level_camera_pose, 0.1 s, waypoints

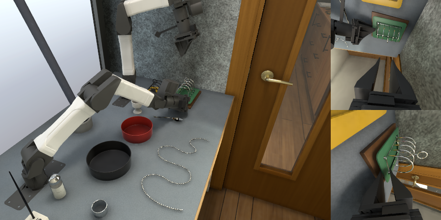R 78 615 992, 62 43 66, 19 -89 40, 18. L 86 405 1074, 32 93 -14, 41 0 91, 30. Camera 1427, 1 56 83, 100 -1 0
R520654498562543566519411540018 L522601518532593486541500591030

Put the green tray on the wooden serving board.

R520654498562544565520411541018 L522601518533593486540500592029
